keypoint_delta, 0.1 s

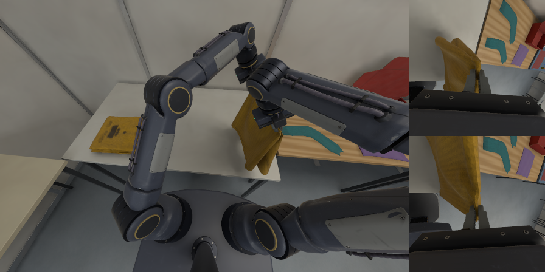R 254 375 287, 51 86 6, 85 -52 10, 6. L 227 376 512, 50 86 6, 86 -51 10, 7. Base. Head 6 56. Camera 795, 0 83 56, 100 0 0

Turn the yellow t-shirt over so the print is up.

R500506502517491492508494487 L520507505510492486519490490 B500500500
